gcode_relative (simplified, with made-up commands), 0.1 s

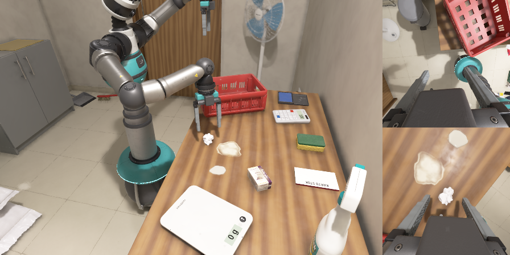R 452 -226 78, 9 -16 -98, -87 -50 0, 74. L 340 262 321, 1 0 -100, 0 -100 0, 80. Camera 625 -997 621, -25 78 -57, 96 27 -5

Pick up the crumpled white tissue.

T1 G91 G1 X-0.4 Y0.3 Z-10.7
